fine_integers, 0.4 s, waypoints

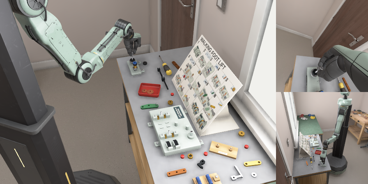R 686 -77 95, 3 0 -100, 100 2 3, 11, tips 19 42 148, 30 72 149, 8 71 150, -13 50 72. Base. Camera -578 -665 965, 70 31 -65, 37 -93 -5
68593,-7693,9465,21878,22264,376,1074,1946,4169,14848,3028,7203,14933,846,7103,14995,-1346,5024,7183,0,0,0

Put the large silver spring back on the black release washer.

68614,-7651,7930,21880,22268,382,0,1943,4369,14747,2999,7076,14893,836,6805,14880,-1344,5026,7174,-9,0,-2
